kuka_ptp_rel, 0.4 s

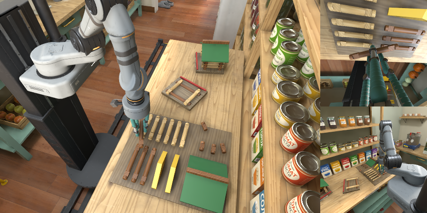R joints -30 60 38 132 -5 11 -80, 435 -61 84, -1 -1 -100, 76 -64 0, 30. Torso joints 842. Base. Camera 668 -496 814, -20 61 -76, 95 30 -1

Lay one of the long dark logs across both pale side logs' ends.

PTP_REL {A1 -6.62, A2 -9.36, A3 -0.11, A4 -2.88, A5 0.15, A6 3.59, A7 0.17}
GRIP(21.1)
